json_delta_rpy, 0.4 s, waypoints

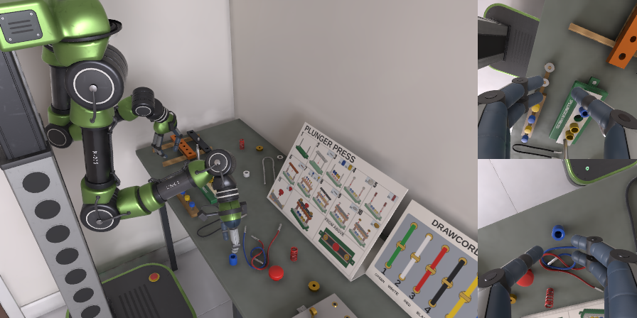R 298 -383 870, 0 -1 -100, 26 97 0, 35, tips 0 -27 146, 12 26 147, -12 26 147. L 308 109 902, -2 0 -100, 97 26 -2, 35, tips 0 27 145, 12 -26 147, -12 -26 147. Base. Camera -43 -1072 1679, 39 72 -57, 87 -50 -4

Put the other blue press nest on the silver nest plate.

{"right": {"position": {"x": 0.1, "y": -0.1, "z": -0.1}, "thumb": {"thumb_x": 0.0, "thumb_y": -0.1, "thumb_z": 0.0}, "index": {"index_x": 0.0, "index_y": 0.1, "index_z": 0.0}, "middle": {"middle_x": 0.0, "middle_y": 0.1, "middle_z": 0.0}}, "left": {"position": {"x": 56.6, "y": 100.7, "z": 10.0}, "rotation": {"roll": 0.4, "pitch": -1.0, "yaw": 8.5}, "index": {"index_x": 0.0, "index_y": -0.3, "index_z": 0.1}, "middle": {"middle_x": 0.0, "middle_y": -0.2, "middle_z": 0.0}}, "base": {"forward": 0.1, "left": 0.0, "turn_left": 0.0}}
